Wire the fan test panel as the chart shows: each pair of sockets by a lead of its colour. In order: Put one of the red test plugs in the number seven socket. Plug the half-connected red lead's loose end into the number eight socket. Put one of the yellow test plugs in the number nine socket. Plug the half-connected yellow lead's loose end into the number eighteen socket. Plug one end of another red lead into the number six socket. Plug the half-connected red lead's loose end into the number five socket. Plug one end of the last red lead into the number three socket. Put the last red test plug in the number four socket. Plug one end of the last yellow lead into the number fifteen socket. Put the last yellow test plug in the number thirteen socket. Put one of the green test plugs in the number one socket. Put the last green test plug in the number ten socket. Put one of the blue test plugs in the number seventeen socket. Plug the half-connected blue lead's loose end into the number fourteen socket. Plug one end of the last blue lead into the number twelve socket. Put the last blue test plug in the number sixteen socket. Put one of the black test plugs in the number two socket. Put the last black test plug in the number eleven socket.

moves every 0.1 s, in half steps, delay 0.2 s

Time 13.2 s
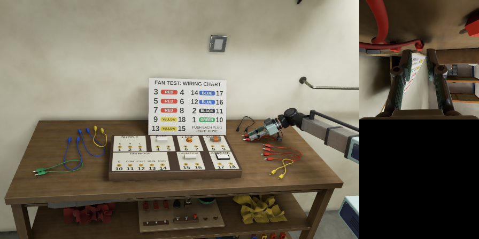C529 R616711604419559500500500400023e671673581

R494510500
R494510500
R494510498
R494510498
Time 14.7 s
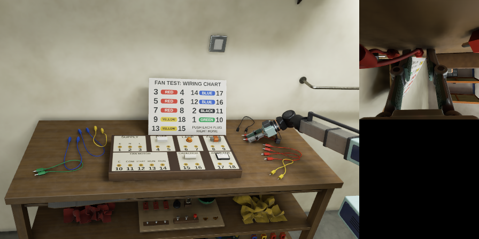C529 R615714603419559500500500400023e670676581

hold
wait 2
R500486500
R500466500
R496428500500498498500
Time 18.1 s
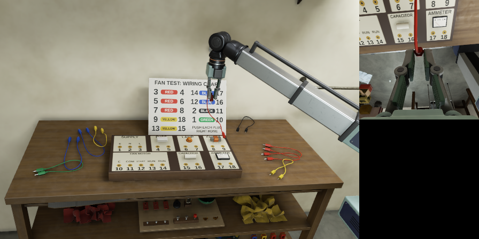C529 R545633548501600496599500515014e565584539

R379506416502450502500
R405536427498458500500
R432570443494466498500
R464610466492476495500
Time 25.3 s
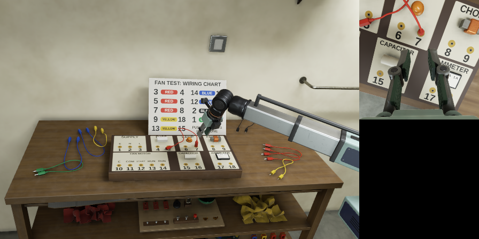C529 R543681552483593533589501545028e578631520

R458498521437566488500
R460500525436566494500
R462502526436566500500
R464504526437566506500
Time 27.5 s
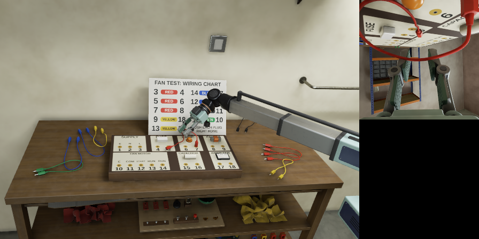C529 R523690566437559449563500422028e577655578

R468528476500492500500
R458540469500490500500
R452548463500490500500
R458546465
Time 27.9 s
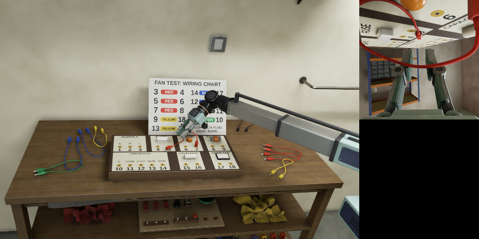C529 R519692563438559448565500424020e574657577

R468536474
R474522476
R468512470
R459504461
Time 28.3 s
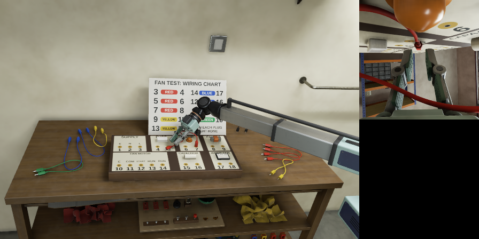C529 R513699558440559445567500426020e566663574

R453502455
R458500463
R472500474
R492500493
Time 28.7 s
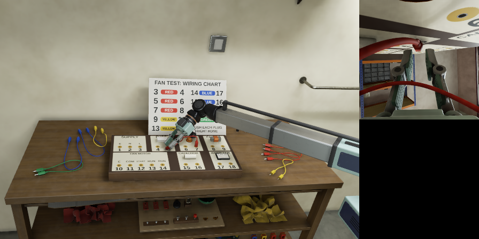C529 R506700552440559445568500426020e561665569

R513500513
R524504524
R525510522
R517512515
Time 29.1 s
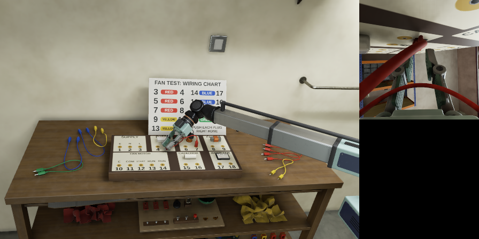C529 R505700551440559445567500426020e558665567

R510508507
hold
hold
R500500500500500500480
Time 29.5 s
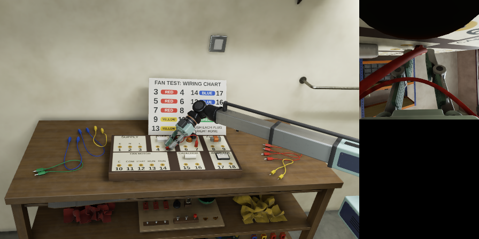C529 R508702553440559445567500426020e561666569

hold
hold
hold
hold
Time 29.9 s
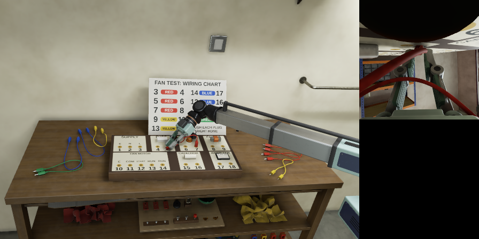C529 R508702553440559445567500426015e562666569

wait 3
R504486502
R510470503502498498500
R522438505507494492500
R534416508513486487500
R549406511526476476500
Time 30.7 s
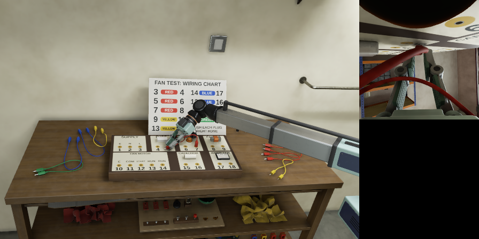C529 R508700554440559445568500426014e562664569

R561414510538464467500
R570430509551458459500
R574444507559454458500
R576456505563452460500
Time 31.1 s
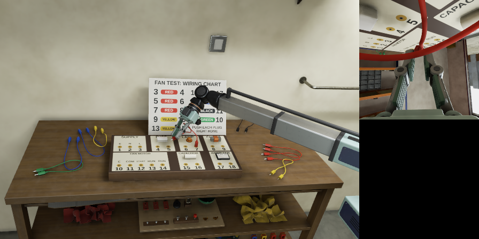C529 R515687555454571447576501435014e561646570

R580464503567450462500
R582472504568450469500
R584476502572450473500
R588480502574450479500
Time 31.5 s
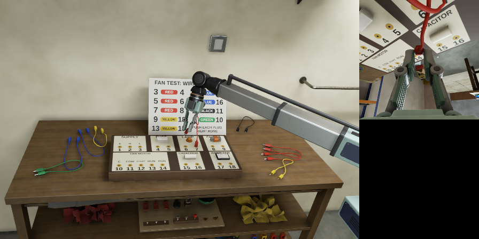C529 R528678556483593467590501457014e557628560

R588482502575450483500
R590490504575450489500
R592500506575450495500
R594522510572452501500
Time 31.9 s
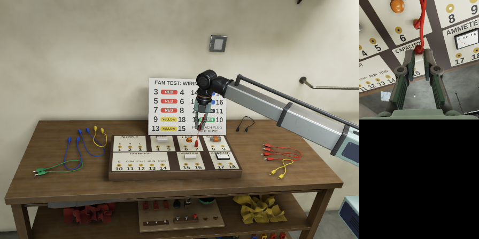C529 R542675557500600505599501484014e563621541

R587544516568456505500
R565576520552466506500
R537594521536476504500
R515590517520486503500
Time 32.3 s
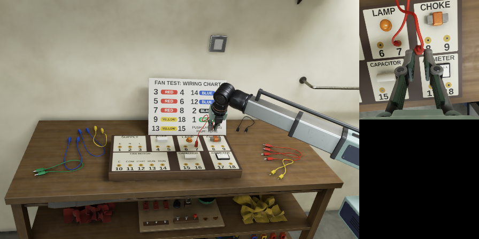C529 R557677558494590544599501511014e582629521

R503568512
R499538508
R500518504500500500500
hold
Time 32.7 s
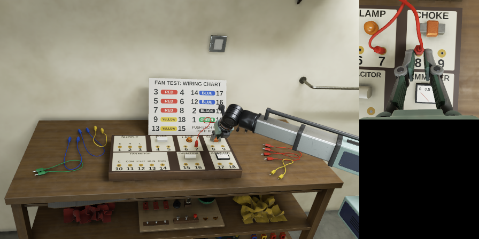C529 R561691561487581557597500522014e590645517

hold
hold
R498510498500500496500
R496518496503500492500
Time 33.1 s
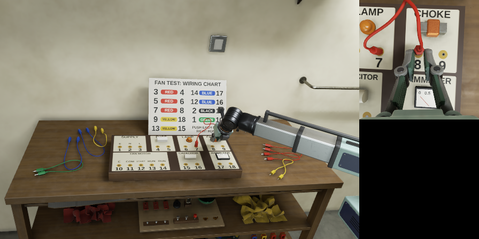C529 R561693562487581557597500522014e590647517

R496524496
R498524498
R500522500
R500520500
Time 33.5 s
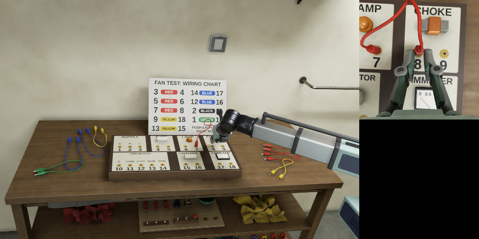C529 R561696561489581558597497522014e589649516

R500516500
R500512500498500500500
R500508500
hold
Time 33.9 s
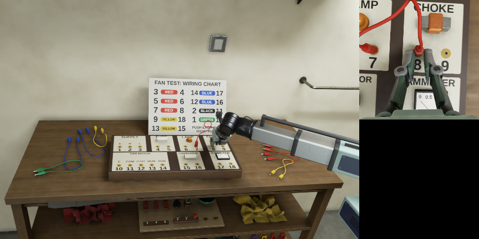C529 R561699561490581558597496522014e588652516

hold
R498514502498500500500
R498522502496500500500
R498530504
R498530504496500500500
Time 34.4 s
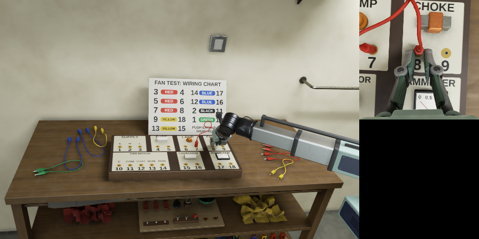C529 R561700561490581558597496522014e588653517

hold
R500526502494500498500
hold
R500518502
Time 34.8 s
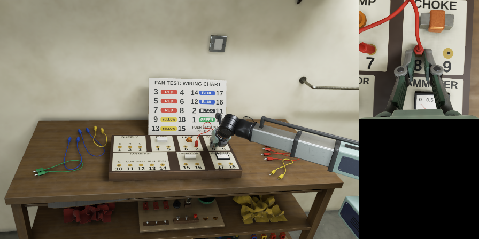C529 R561702562489581558597497522014e588654517

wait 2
R500512502
R500506502498500498500
R500502500
R500498500
hold
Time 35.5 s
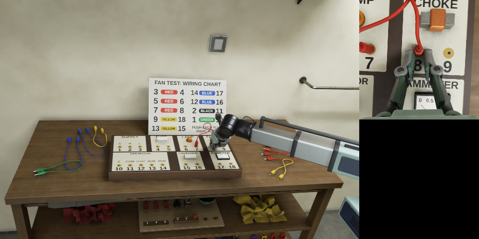C529 R561702562490582557597497523014e588654517

hold
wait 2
R500498500500500500514
hold
hold
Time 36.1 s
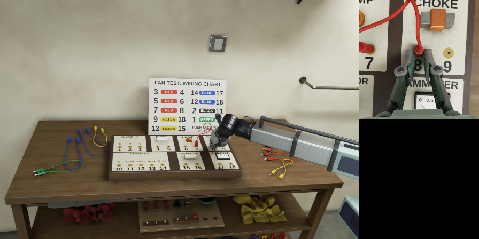C529 R561702562490582556597496523014e588654517

hold
hold
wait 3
R503488492
R503472480
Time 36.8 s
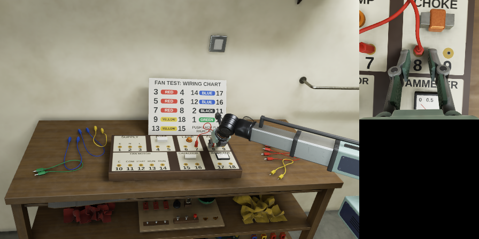C529 R561702562490582556597496523028e588654517

R509440459
R518414439500502500500
R549404433494504500500
R582410437484510497500
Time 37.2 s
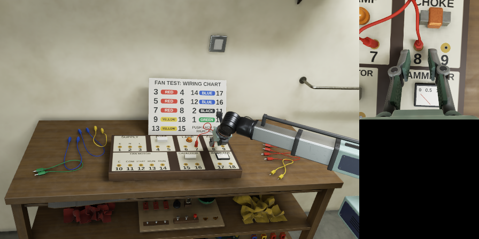C529 R561696558490582556597496523028e589651515

R607438457468520496500
R618464478452530493500
R617488496438536494500
R612502508430540497500
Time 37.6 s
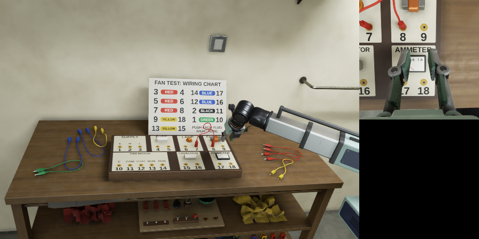C529 R574683548495587548599497516028e598636508

R607510515426542501500
R605514519425544505500
R605518523425544509500
R605522523427544513500
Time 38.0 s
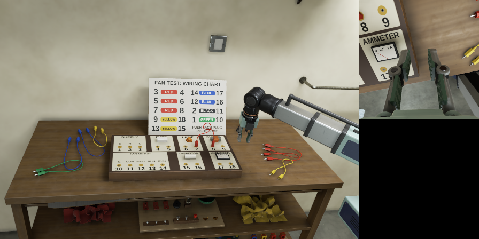C529 R591683549502598517600498498028e609629524

R607524523429544517500
R607524521430544521500
R607526521434544528500
R607528519436542532500
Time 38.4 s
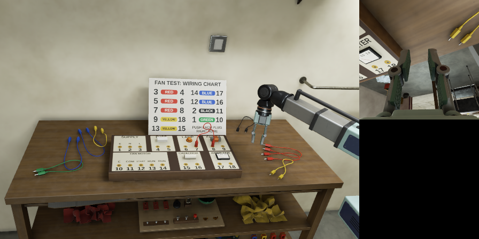C529 R610686553493596471596499471028e627633548

R613532518440542534500
R617536514444540534500
R618544506454534531500
R608550497466526524500
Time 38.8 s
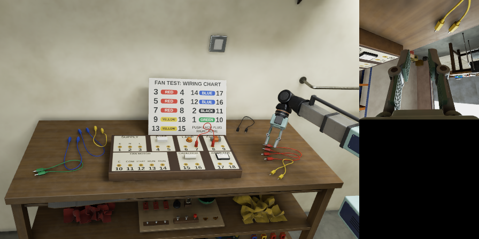C529 R626691556470579447587500451028e655645564

R571548485481514515500
R530538478
R503524482498502502500
R495512490
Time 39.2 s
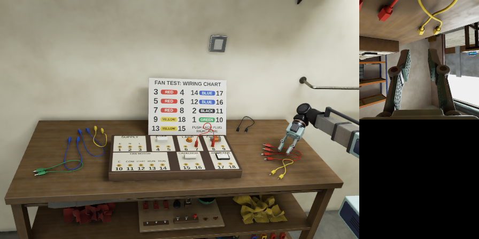C529 R644699555449559437578500437028e680661568

hold
hold
hold
hold
R496504494500500500495
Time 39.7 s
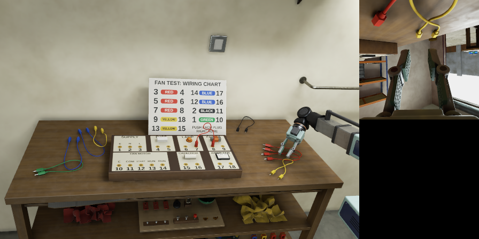C529 R644701553449559437577500436028e681664566

R491508487
R480518473500504500500
R469526460500508500500
R459536447500512500500
R454542441500512500500
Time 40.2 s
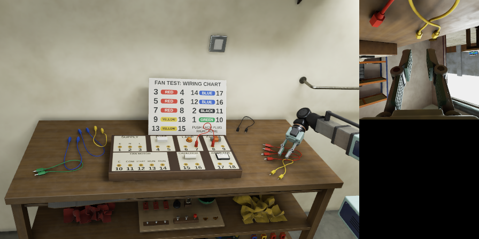C529 R642702552448559438577500436023e680665564

R454546443500510500500
R459544449
R468536464500504500500
R480526477
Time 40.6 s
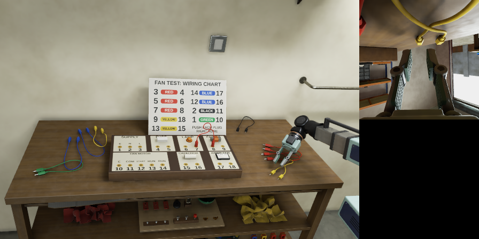C529 R636708544445559441573500432023e676670554

R489516487
hold
hold
hold
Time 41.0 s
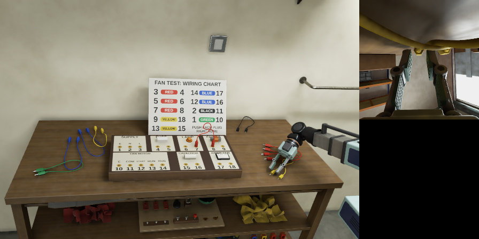C529 R631714538444559442572500430023e673674549

R500500500500500500477
hold
hold
hold
hold
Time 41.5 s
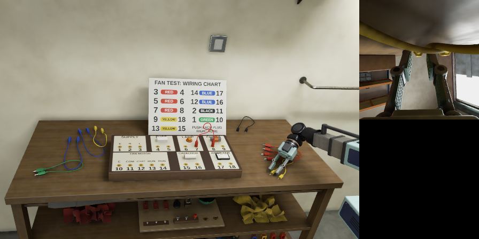C529 R631714537444559442572500430023e673675549

hold
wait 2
R500484502
R502466506502500498500
R503430508507498492500
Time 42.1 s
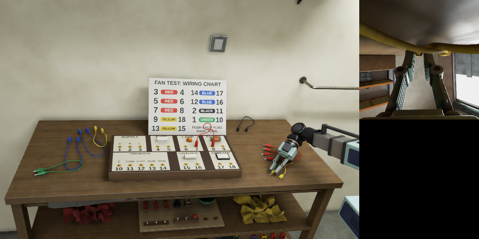C529 R631714537444559442572500430014e673675549

R505400510515494487500
R503378510526484478500
R503370508536474470500
R501372508544464467500
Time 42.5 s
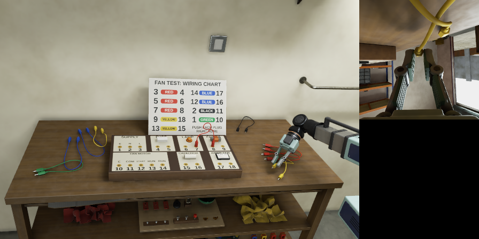C529 R631702539448564444573500432014e672665549

R503378508548458465500
R503384510552452469500
R505388516552448471500
R506388526554444478500
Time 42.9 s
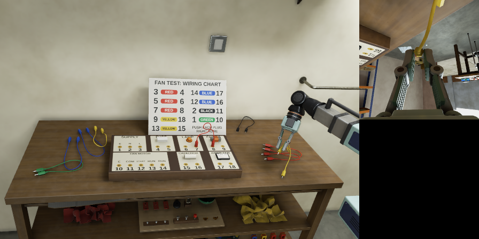C529 R632682540471585455585501447014e662639545

R507388543553442482500
R508390567551440487500
R506394593549440491500
R501404626544438495500
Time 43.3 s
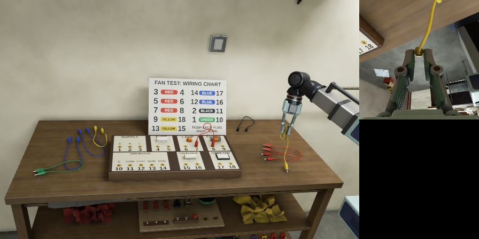C529 R633663545494597478597501477014e652617539

R498414652540436499500
R493430668536434502500
R488448672534434506500
R483468655530434508500
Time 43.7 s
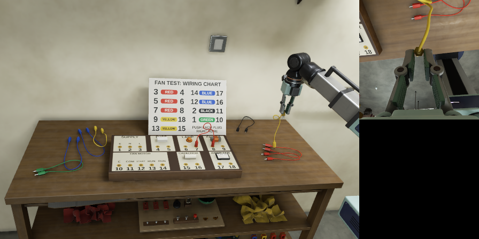C529 R633649562499600499600501507014e647601544

R479490635525434510500
R471524598518440507500
R464562564510450505500
R457602519500464500500
